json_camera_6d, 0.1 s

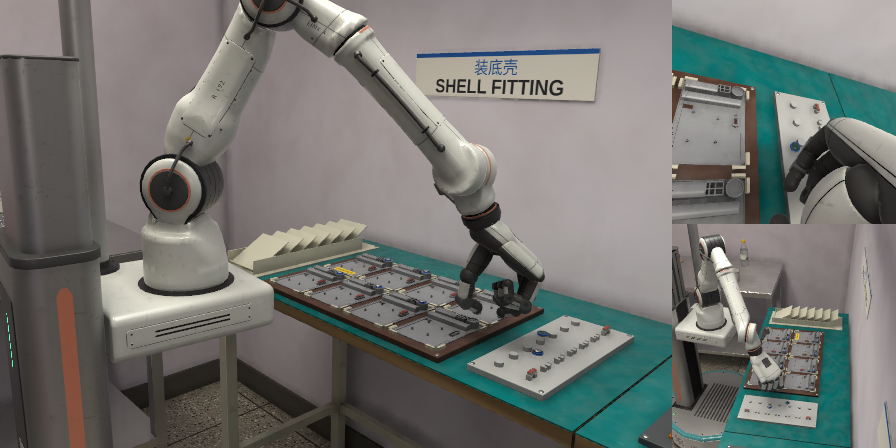R 278 169 1092, -22 94 25, 96 17 22, 16, tips 24 40 155, 24 93 157, 9 62 105, -14 57 94, -30 55 85. Base. Camera 456, 2 -97 -23
{"arm": {"position": [0.278, 0.169, 1.092], "rotation": [-0.169, -0.287, 0.943, 0.960, 0.167, 0.223], "gripper": 0.016, "thumb": [0.024, 0.040, 0.155], "index": [0.024, 0.093, 0.157], "middle": [0.009, 0.062, 0.105], "ring": [-0.014, 0.057, 0.094], "little": [-0.030, 0.055, 0.085]}, "base": [0.000, 0.000, 0.000]}

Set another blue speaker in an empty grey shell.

{"arm": {"position": [0.299, 0.173, 1.077], "rotation": [-0.309, -0.277, 0.910, 0.940, 0.060, 0.337], "gripper": 0.016, "thumb": [0.024, 0.040, 0.155], "index": [0.024, 0.093, 0.157], "middle": [0.009, 0.062, 0.105], "ring": [-0.014, 0.058, 0.093], "little": [-0.030, 0.055, 0.084]}, "base": [0.000, 0.000, 0.000]}
